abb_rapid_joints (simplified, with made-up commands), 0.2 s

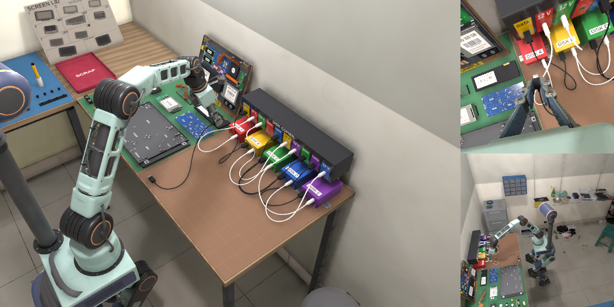R joints -23 31 3 79 -15 54 38, 624 229 128, 33 -3 -94, -9 -100 0, 16. Torso joints 234. Base. Camera -32 -771 1082, 42 59 -69, 80 -59 -1
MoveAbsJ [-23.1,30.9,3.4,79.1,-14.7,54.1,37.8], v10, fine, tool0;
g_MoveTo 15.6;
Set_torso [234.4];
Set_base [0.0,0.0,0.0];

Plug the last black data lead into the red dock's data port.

MoveAbsJ [-21.5,35.4,4.4,79.2,-14.7,48.0,33.5], v300, fine, tool0;
g_MoveTo 0.3;
